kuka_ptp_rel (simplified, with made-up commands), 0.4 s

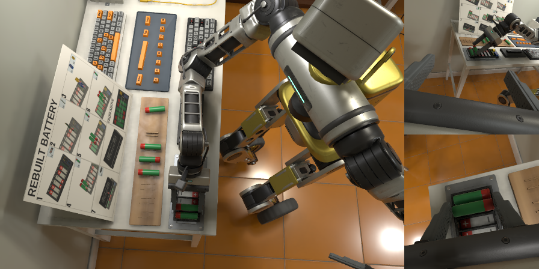R joints 40 13 -61 101 -141 67 5, 426 100 49, 29 57 -77, 89 -46 0, 64. L joints -41 31 76 117 130 -93 121, 224 407 238, 63 -72 -29, -74 -67 4, 110. Torso joints 384. Base. Camera 499 264 1059, -18 -32 -93, -92 40 4

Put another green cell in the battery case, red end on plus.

R: PTP_REL {A1 -0.67, A2 0.21, A3 -0.37, A4 -0.65, A5 -0.39, A6 -1.16, A7 -0.42}
R: GRIP(56.0)
